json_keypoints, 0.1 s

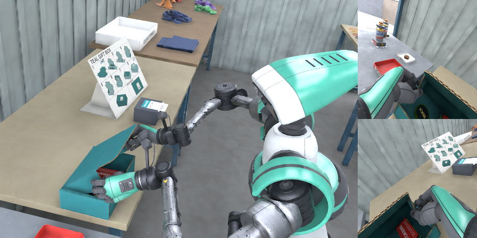R 584 -113 937, 73 45 -51, 52 -85 0, 2, tips 18 36 125, 22 57 127, 4 49 125, -12 45 120, -28 49 109. L 586 106 935, 72 -46 -52, -54 -84 -1, 3, tips 17 -43 124, 21 -65 128, 3 -57 126, -12 -52 120, -28 -52 109. Base. Camera 258 920 1683, 12 -86 -50, -97 -20 12
{"right": {"points": [496.4, -167.0, 998.5, 578.6, -104.0, 936.9, 590.2, -122.9, 937.1], "thumb": [18.5, 35.7, 124.7], "index": [22.0, 57.2, 127.4], "middle": [4.2, 48.6, 124.5], "ring": [-12.2, 44.8, 120.3], "little": [-27.8, 48.8, 109.4]}, "left": {"points": [498.9, 160.7, 997.0, 579.3, 96.2, 934.5, 591.8, 115.8, 934.7], "thumb": [16.9, -42.7, 124.0], "index": [21.0, -64.9, 127.8], "middle": [3.4, -57.0, 125.8], "ring": [-12.1, -52.0, 120.4], "little": [-27.9, -52.3, 109.5]}, "base": [0.0, 0.0, 0.000]}

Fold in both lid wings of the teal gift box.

{"right": {"points": [494.5, -164.5, 985.6, 574.4, -99.1, 923.6, 585.5, -115.8, 923.5], "thumb": [17.9, 56.3, 117.0], "index": [19.7, 37.9, 120.9], "middle": [4.2, 46.0, 122.8]}, "left": {"points": [496.8, 158.0, 983.5, 575.4, 91.3, 921.3, 586.8, 108.0, 921.2], "thumb": [17.7, -61.1, 115.9], "index": [20.2, -43.2, 121.1], "middle": [3.9, -50.3, 122.7], "ring": [-12.1, -52.8, 120.4]}}
